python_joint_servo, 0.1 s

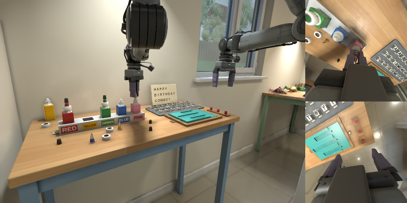R joints -38 -1 2 131 -2 -93 0, 219 -250 180, 0 0 -100, 0 -100 0, 94. L joints -24 5 -10 115 19 -91 35, 289 228 131, 0 0 -100, 69 -72 0, 16. Torso joints 692. Base. Camera -459 378 269, 93 -31 -22, -31 -95 2
right.servo_j([-0.660, -0.023, 0.027, 2.292, -0.028, -1.632, -0.007])
right.gripper.move(0.094)
left.servo_j([-0.411, 0.083, -0.167, 2.013, 0.332, -1.597, 0.616])
left.gripper.move(0.016)
torso.move(0.692)
base.move(0.000, 0.000, 0.000)

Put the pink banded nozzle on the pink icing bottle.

left.servo_j([-0.411, 0.066, -0.156, 1.978, 0.328, -1.562, 0.603])
left.gripper.move(0.012)
